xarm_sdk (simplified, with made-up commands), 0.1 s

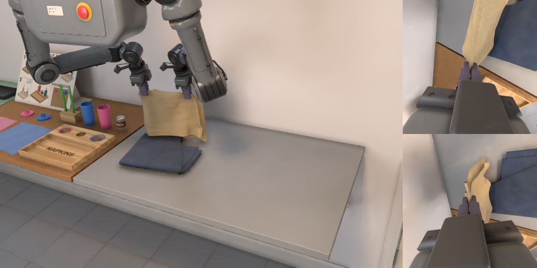R 477 -64 233, 35 4 -94, -93 -10 -35, 7. L 456 129 232, 34 4 -94, -93 -10 -35, 7. Base. Camera -971 -760 887, 81 36 -46, 38 -92 -4
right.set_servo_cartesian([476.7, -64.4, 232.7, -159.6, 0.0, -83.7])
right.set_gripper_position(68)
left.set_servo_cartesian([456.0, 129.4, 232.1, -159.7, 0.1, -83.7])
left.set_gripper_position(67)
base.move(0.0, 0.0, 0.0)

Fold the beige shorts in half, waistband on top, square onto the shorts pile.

right.set_servo_cartesian([462.8, -65.8, 222.9, -158.5, 0.3, -84.1])
right.set_gripper_position(47)
left.set_servo_cartesian([442.1, 127.8, 223.2, -158.6, -0.1, -83.8])
left.set_gripper_position(51)
